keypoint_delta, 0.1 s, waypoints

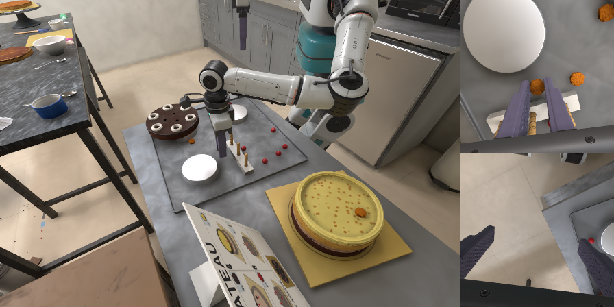R 43 327 1000, 0 100 0, -8 0 -100, 128. L -52 502 511, -1 100 1, -26 -1 97, 21. Base. Camera 545, -3 71 70, 100 5 0

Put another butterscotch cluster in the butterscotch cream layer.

R500500500 L499464500503500496501500504 B500500500
